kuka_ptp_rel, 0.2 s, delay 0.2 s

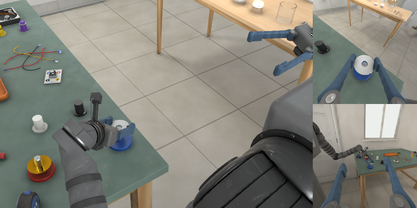R joints -7 25 37 132 -96 104 -87, 353 -243 294, 34 94 -7, 93 -32 18, 124. L joints 15 22 -12 107 -142 85 -64, 558 107 68, 40 -72 -57, -88 -48 0, 60. Camera -47 457 757, 58 -48 -66, -62 -78 1

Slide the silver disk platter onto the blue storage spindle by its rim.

L: PTP_REL {A1 -0.45, A2 -0.18, A3 -0.07, A4 -0.62, A5 0.24, A6 -0.74, A7 -0.57}
L: GRIP(50.7)
